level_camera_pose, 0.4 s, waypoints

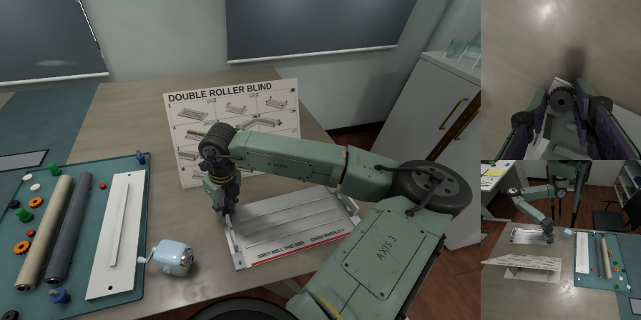R -45 562 369, 0 100 0, 73 0 68, 29. Base. Head 2 45. Camera 1347, 0 70 71, 100 0 0
R489640342500600500573500568029 B500500500 E500500

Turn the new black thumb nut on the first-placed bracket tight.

R489640342500600500565500576016 E501500
